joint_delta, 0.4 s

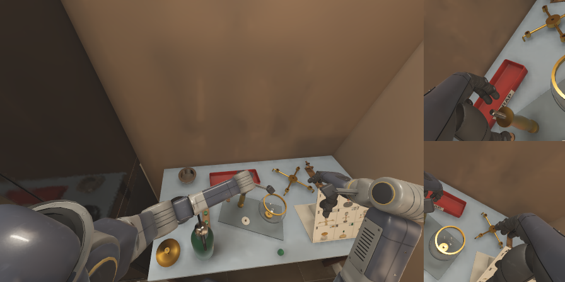R joints 21 26 -10 117 18 -106 -11, 463 -233 423, 0 0 -100, 98 20 0, 96, tips 15 -12 123, 21 106 124, 4 106 125, -13 107 122, -28 104 102. L joints 3 35 -55 66 0 -63 50, 557 -8 209, -1 1 -100, -100 5 1, 53, tips 15 -12 125, 24 -80 126, 6 -80 125, -10 -41 66, -21 -39 59. Torso joints 781. Base. Head 18 43. Camera 113 24 908, 70 22 -68, 30 -95 0

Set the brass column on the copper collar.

Ri500500500r500500500 L490490500459485543516486t500494500i500508500m500508500r500500500l500500500 B500500500
